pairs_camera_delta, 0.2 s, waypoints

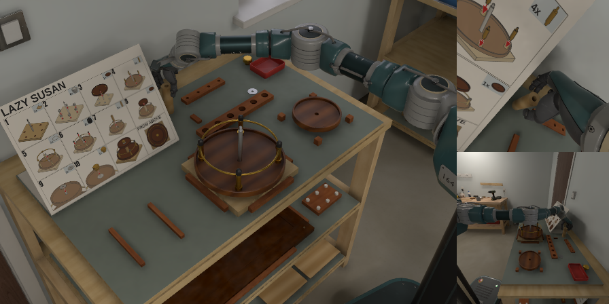R -188 -193 1564, 0 71 70, -68 -52 52, 46, tips 15 16 124, 24 77 126, 6 77 125, -10 40 66, -21 39 60. Base. Camera 1066, 0 -71 -70

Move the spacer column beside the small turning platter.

position x=+1 y=+0 z=+0 thumb thumb_x=+0 thumb_y=+0 thumb_z=+0 middle middle_x=+0 middle_y=+0 middle_z=+0 ring ring_x=+0 ring_y=+0 ring_z=-1 little little_x=+0 little_y=+0 little_z=+0 | base forward=+0 left=+0 turn_left=+0.0
